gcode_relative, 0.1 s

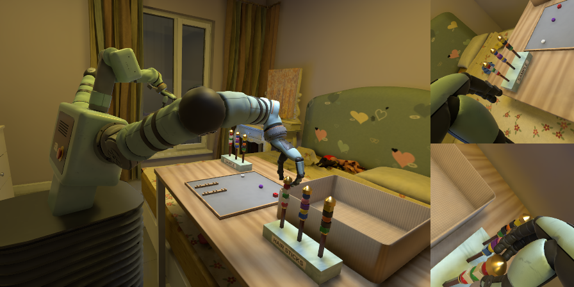R 422 -557 972, -1 0 -100, -12 -99 0, 31, tips 12 18 104, 18 61 105, 3 61 105. L 530 240 1077, 0 0 -100, -77 64 0, 81, tips 13 10 103, 18 -89 104, 3 -90 105. Base. Camera -140 -858 1209, 66 71 -23, 74 -67 5

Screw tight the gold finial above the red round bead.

T1 G91 G1 X-0.5 Y-0.1 Z0.2 A0.2 B-0.2 C10.0 S30.6
T2 G91 G1 X-0.4 Y0.2 Z0.2
